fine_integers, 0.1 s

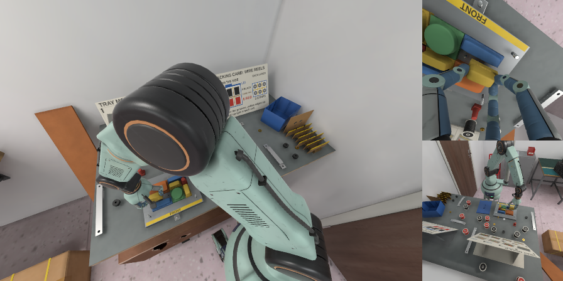R 312 348 897, 1 0 -100, 3 100 0, 34, tips 0 -54 147, 8 6 148, -8 6 148. Base. Head -25 52. Camera 41 178 1521, 56 -26 -79, -42 -91 0
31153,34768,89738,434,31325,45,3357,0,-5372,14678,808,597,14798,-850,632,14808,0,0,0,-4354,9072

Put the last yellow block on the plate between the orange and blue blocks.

31116,34686,89238,434,31289,169,1862,0,-4257,14602,395,-103,14490,-430,-73,14501,-1,17,-1,-4358,9053
